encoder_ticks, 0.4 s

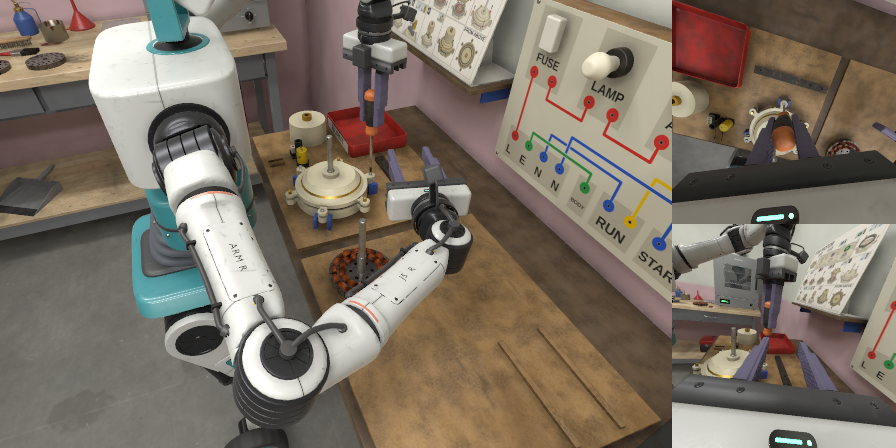R joints 11 80 -24 114 -12 45 -97, 425 -175 209, 28 96 -6, 96 -28 1, 55. L joints 120 10 -102 87 120 -86 96, 423 -9 210, 0 -1 -100, 39 -92 1, 29. Torso joints 362. Base. Camera 68 -761 649, 25 70 -67, 94 -35 -2
2177,2953,1773,3345,1910,2564,939,55,3416,2160,890,3039,3415,1073,3141,29,362,0,0,2048

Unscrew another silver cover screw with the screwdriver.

2177,2953,1773,3345,1910,2563,941,55,3363,2169,960,3040,3355,1021,2603,0,361,0,0,2048
